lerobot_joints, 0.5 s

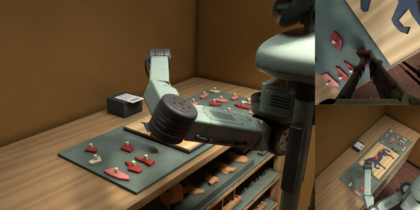R joints -76 107 70 122 65 98 -13, 590 71 96, -1 0 -100, -60 -80 1, 9. Torso joints 586. Base. Camera -169 979 617, 61 -72 -34, -76 -65 0
{"j1.pos": -76.1, "j2.pos": 106.7, "j3.pos": 69.7, "j4.pos": 121.6, "j5.pos": 64.6, "j6.pos": 97.7, "j7.pos": -13.1, "grip.pos": 8, "t1.pos": 586.2, "forward.pos": 0.0, "left.pos": 0.0, "turn_left.pos": 0.0}

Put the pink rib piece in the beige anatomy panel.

{"j1.pos": -52.6, "j2.pos": 107.4, "j3.pos": 72.1, "j4.pos": 116.4, "j5.pos": 66.2, "j6.pos": 97.8, "j7.pos": 4.1, "grip.pos": 0, "t1.pos": 586.2, "forward.pos": 0.0, "left.pos": 0.0, "turn_left.pos": 0.0}
